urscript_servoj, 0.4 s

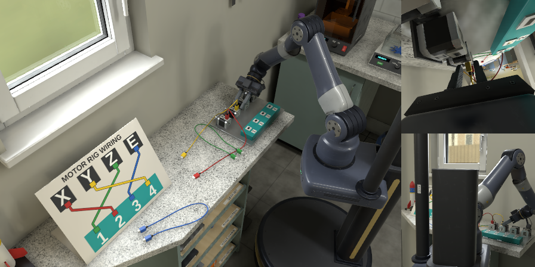R joints 46 53 82 51 78 41, 475 -183 75, 33 74 -58, -91 40 -1, 28. Torso joints 531. Base. Camera 340 1107 1180, 16 -69 -71, -97 -23 0
servoj([0.7975, 0.9316, 1.4398, 0.8859, 1.3575, 0.7127])
rq_move(190)
set_torso([0.531])
set_base([0.000, 0.000, 0.0000])

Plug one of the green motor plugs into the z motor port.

servoj([0.8562, 0.8684, 1.3851, 0.8359, 1.4659, 0.7745])
set_base([0.000, 0.000, 0.0001])
